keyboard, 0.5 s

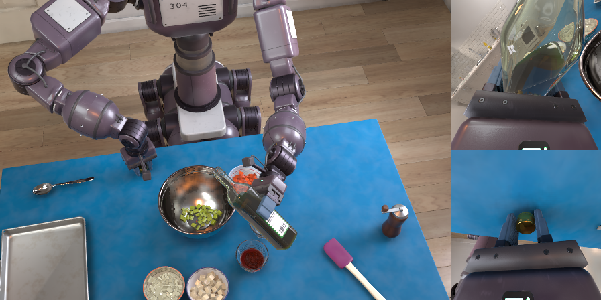R -290 1408 929, 0 100 0, -86 0 -52, 31. L 52 1241 670, -44 4 -90, -57 76 32, 61. Camera 1431, -2 82 58, 100 2 0

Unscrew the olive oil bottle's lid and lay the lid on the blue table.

R> f6 x31 L> x10
